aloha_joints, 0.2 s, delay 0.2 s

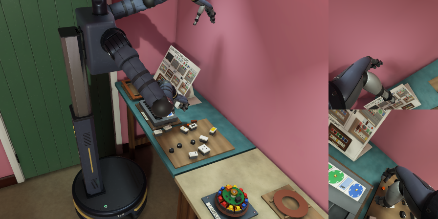R joints 28 53 -72 119 7 -63 73, 419 -189 904, 0 0 -100, 100 8 0, 54, tips 16 12 124, 24 82 125, 6 81 125, -10 41 66, -21 39 60. L joints 103 1 -69 68 60 -98 61, 607 -66 1372, 0 0 -100, -100 0 0, 96, tips 15 12 123, 21 -106 124, 4 -106 125, -13 -107 122, -28 -104 102. Torso joints 861. Base. Camera -242 -1384 1853, 35 74 -57, 91 -41 3
[1.792, 0.013, -1.210, 1.191, 1.042, -1.712, 1.061, 1.00, 0.015, 0.012, 0.123, 0.021, -0.106, 0.124, 0.004, -0.106, 0.125, -0.013, -0.107, 0.122, -0.028, -0.104, 0.102, 0.486, 0.932, -1.251, 2.080, 0.119, -1.095, 1.267, 0.57, 0.016, 0.012, 0.124, 0.024, 0.082, 0.125, 0.006, 0.081, 0.125, -0.010, 0.041, 0.066, -0.021, 0.039, 0.060, 0.861, 0.000, 0.000, 0.000]

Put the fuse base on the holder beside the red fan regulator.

[1.795, 0.010, -1.210, 1.183, 1.043, -1.712, 1.057, 1.00, 0.015, 0.012, 0.123, 0.021, -0.106, 0.124, 0.004, -0.106, 0.125, -0.013, -0.107, 0.122, -0.028, -0.104, 0.102, 0.575, 1.048, -1.276, 1.877, 0.296, -0.765, 1.099, 0.56, 0.016, 0.012, 0.124, 0.024, 0.081, 0.125, 0.006, 0.081, 0.125, -0.010, 0.041, 0.066, -0.021, 0.039, 0.060, 0.859, 0.000, 0.000, 0.000]
